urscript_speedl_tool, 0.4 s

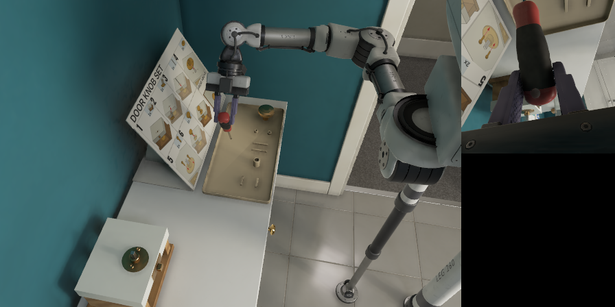R -27 740 750, -12 82 -56, 98 1 -20, 33. Base. Camera 926, -1 76 65, 100 1 0

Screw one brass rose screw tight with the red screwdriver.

speedl(in_tool([0.035, -0.001, -0.050, 0.00, -0.69, 0.00]), a=5)
rq_move(255)
set_base([0.000, 0.000, 0.000])
